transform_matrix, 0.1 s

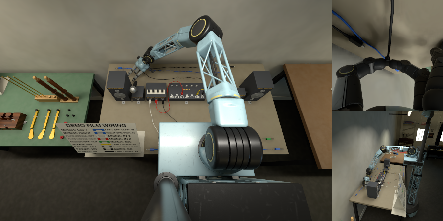R 789 438 48, 20 47 -86, -83 55 10, 5, tips 0 -16 157, 30 107 170, 0 13 158, -30 104 173. Base. Head 0 69. Camera -4 204 1113, 36 0 -93, 0 -100 0
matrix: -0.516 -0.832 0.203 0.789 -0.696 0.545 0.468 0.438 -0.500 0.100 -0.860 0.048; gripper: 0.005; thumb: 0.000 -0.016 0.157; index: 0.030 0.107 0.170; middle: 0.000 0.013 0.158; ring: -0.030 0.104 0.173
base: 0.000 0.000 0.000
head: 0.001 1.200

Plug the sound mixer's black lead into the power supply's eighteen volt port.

matrix: -0.566 -0.796 0.216 0.790 -0.654 0.593 0.470 0.394 -0.502 0.124 -0.856 0.073; gripper: 0.000; thumb: 0.000 -0.007 0.152; index: 0.030 0.099 0.175; middle: 0.000 0.000 0.151; ring: -0.030 0.099 0.175
head: 0.000 1.198
